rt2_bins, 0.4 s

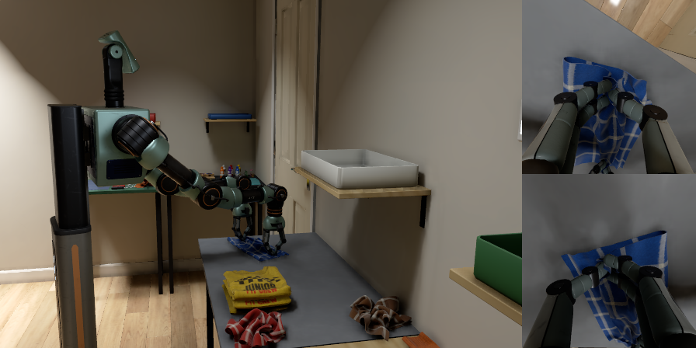R 616 -114 784, -2 4 -100, -99 16 2, 0, tips 0 -10 144, 12 1 145, -12 1 147. L 589 102 784, -2 -9 -100, 99 15 -3, 0, tips 0 8 146, 12 -4 146, -12 -5 147. Base. Camera -257 -1638 1413, 47 87 -18, 88 -47 1

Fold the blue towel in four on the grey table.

0 128 127 126 128 128 128 255 128 128 128 128 128 128 128 128 128 128 128 126 128 128 128 255 128 128 128 128 128 128 128 128 128 128 128 128
